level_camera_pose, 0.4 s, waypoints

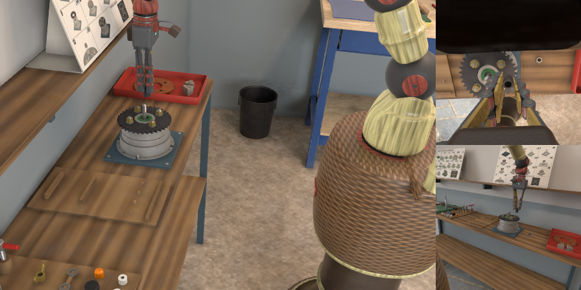R -166 617 1261, -1 100 1, 14 -1 99, 18. Base. Camera 800, 3 54 84, 100 -6 0
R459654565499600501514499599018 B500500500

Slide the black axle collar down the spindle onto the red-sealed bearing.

R458652553500600500514500599014
